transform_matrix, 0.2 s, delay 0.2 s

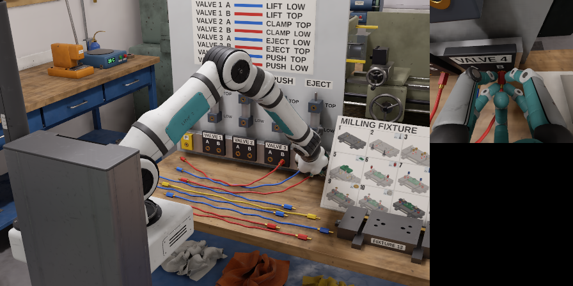R 790 -217 63, 72 9 -69, -55 -54 -64, 22, tips 0 -25 147, 23 -7 147, 7 8 144, 12 -17 93, -8 -4 144. Base. Camera -720 -663 799, 81 45 -38, 47 -88 -3
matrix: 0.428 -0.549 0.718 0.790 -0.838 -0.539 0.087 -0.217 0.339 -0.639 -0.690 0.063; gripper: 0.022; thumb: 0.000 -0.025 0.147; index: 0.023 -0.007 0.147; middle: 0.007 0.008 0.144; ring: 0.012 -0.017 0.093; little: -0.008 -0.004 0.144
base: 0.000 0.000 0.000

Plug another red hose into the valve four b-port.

matrix: 0.428 -0.550 0.717 0.788 -0.838 -0.538 0.088 -0.217 0.338 -0.639 -0.691 0.063; gripper: 0.023; index: 0.023 -0.008 0.146; middle: 0.012 0.015 0.144; ring: 0.012 -0.017 0.094; little: -0.017 -0.007 0.144
